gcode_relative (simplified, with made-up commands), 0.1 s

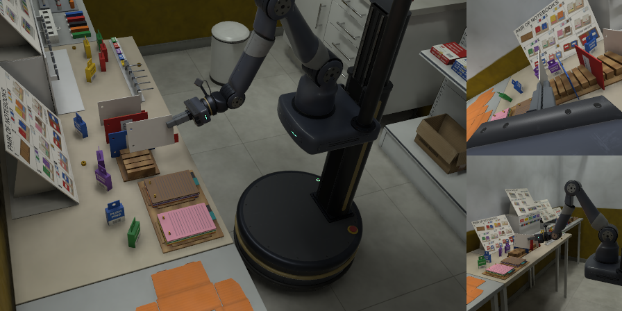R 621 41 150, 97 6 -25, 0 -97 -23, 1. Base. Camera 961 1247 1182, -31 -66 -68, -93 37 7

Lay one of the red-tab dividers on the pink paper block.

G91 G1 X-1.0 Y8.1 Z1.1 A4.2 B0.1 C0.0 S0.3
